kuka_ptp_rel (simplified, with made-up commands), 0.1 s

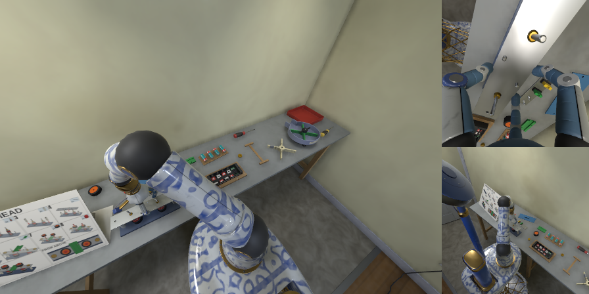R joints -41 39 -3 103 5 38 36, 424 293 96, -1 1 -100, 100 -2 -1, 71, tips 0 -50 147, 34 20 146, -35 21 146. Torso joints 580. Base. Camera 10 113 803, 59 -32 -74, -48 -88 0

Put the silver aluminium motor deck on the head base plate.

PTP_REL {A1 0.02, A2 0.39, A3 0.03, A4 -0.09, A5 0.03, A6 -0.30, A7 -0.02}
GRIP(56.1)
